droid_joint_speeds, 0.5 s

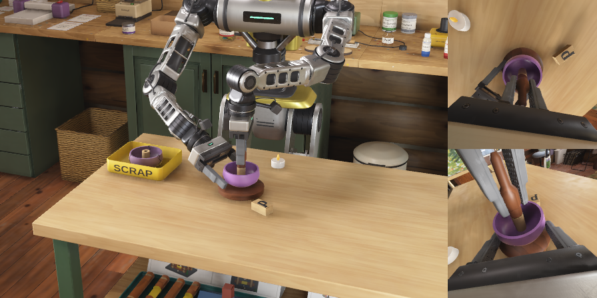R joints 43 14 -51 67 -94 38 -53, 572 53 36, 36 82 -43, 91 -40 0, 92. L joints 77 6 -70 48 -112 95 -44, 578 71 97, 0 0 -100, 99 14 0, 25. Torso joints 435. Camera 2099 496 815, -87 -27 -40, -30 96 0

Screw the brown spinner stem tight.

[0.00, 0.00, 0.00, 0.00, 0.00, 0.00, 0.00, 0.17, 0.07, 0.02, -0.17, 0.00, 0.16, -0.07, -2.11, 1.00, 0.000]
